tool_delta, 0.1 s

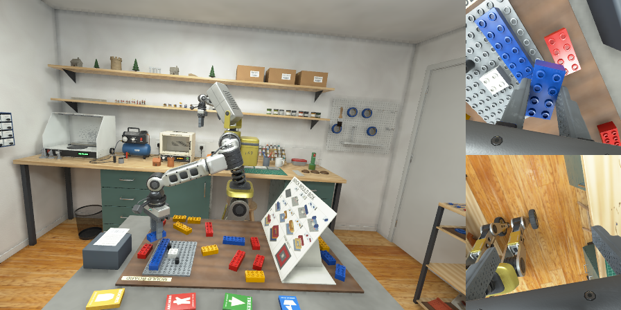R -245 96 1684, 0 100 0, 2 0 100, 110. L -262 468 747, 0 100 0, -75 0 66, 30. Base. Camera 1379, 1 18 98, 100 -7 0

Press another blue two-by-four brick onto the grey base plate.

R500500500 L506459499500500530470
